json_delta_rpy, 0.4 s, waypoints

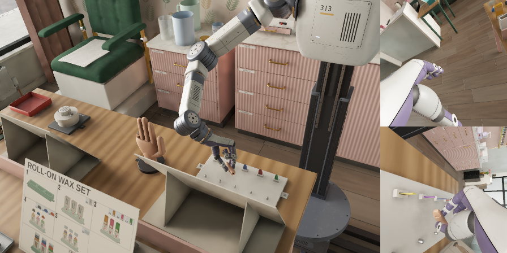R 512 -220 52, 34 45 -83, -80 60 0, 2, tips 15 35 124, 15 61 125, 6 44 66, -10 41 58, -21 40 52. L 450 250 430, 0 0 -100, -94 -34 0, 96, tips 15 12 123, 21 -106 124, 4 -106 125, -13 -107 122, -28 -104 102. Base. Camera 1269 137 913, -65 -43 -62, -50 86 -8

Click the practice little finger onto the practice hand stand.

{"right": {"position": {"x": -37.5, "y": -33.3, "z": 28.2}, "rotation": {"roll": -15.8, "pitch": 11.6, "yaw": -25.0}, "grip": 0.00, "thumb": {"thumb_x": 1.1, "thumb_y": 10.7, "thumb_z": -3.2}, "index": {"index_x": 2.0, "index_y": -10.8, "index_z": -3.2}, "middle": {"middle_x": 0.0, "middle_y": 0.5, "middle_z": -2.5}, "ring": {"ring_x": -0.9, "ring_y": 1.5, "ring_z": -2.0}, "little": {"little_x": 0.0, "little_y": 1.0, "little_z": -1.2}}, "left": {"position": {"x": -0.7, "y": 0.1, "z": 0.2}}, "base": {"forward": 0.0, "left": -0.1, "turn_left": 0.0}}
